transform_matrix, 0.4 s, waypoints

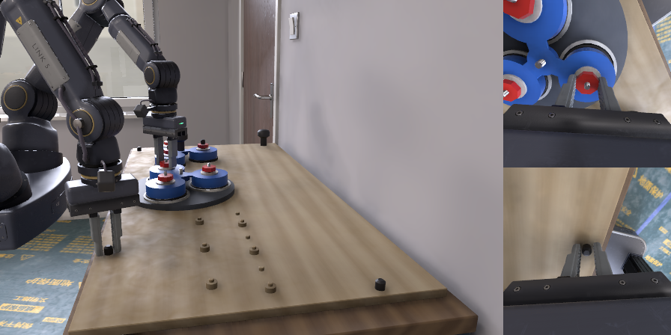R 328 -364 30, 0 0 -100, -95 -32 0, 19. L 429 19 79, 0 0 -100, -74 67 0, 33. Base. Camera 448 -1061 358, 18 95 -27, 98 -19 0
right matrix: 0.322 -0.947 -0.005 0.328 -0.947 -0.322 0.000 -0.364 -0.001 0.004 -1.000 0.030; gripper: 0.019
left matrix: -0.672 -0.740 -0.002 0.429 -0.740 0.672 0.000 0.019 0.002 0.002 -1.000 0.079; gripper: 0.033
base: 0.000 0.000 0.000

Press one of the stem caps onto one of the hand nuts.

right matrix: 0.322 -0.947 -0.004 0.328 -0.947 -0.322 0.000 -0.364 -0.001 0.004 -1.000 0.030; gripper: 0.000
left matrix: -0.679 -0.734 -0.003 0.429 -0.734 0.679 0.000 0.019 0.002 0.002 -1.000 0.079; gripper: 0.044
